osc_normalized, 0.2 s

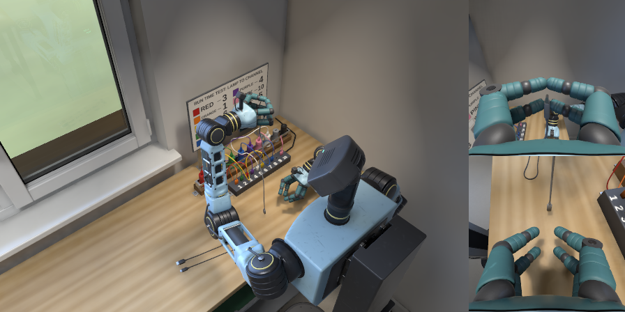R 382 -183 73, 12 70 -71, 98 -17 0, 21, tips 19 -19 131, 19 19 132, -19 19 131, -19 -18 131. L 414 -89 564, -6 -100 0, -100 6 0, 0, tips 19 6 108, 19 -7 108, -19 -10 110, -19 11 109. Base. Camera -267 610 1294, 55 -45 -70, -64 -77 -2

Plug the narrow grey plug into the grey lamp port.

[0.002, 0.007, 0.002, 0.000, 0.000, 0.000, 0.63, 0.000, 0.000, 0.000, 0.000, 0.000, 0.000, 0.000, 0.000, 0.000, 0.000, 0.000, 0.000, 0.015, 0.146, -0.041, 0.001, 0.008, -0.105, 1.00, 0.000, 0.000, 0.000, 0.000, 0.000, 0.000, 0.000, 0.000, 0.000, 0.000, 0.000, 0.000, 0.000, 0.000, 0.000]
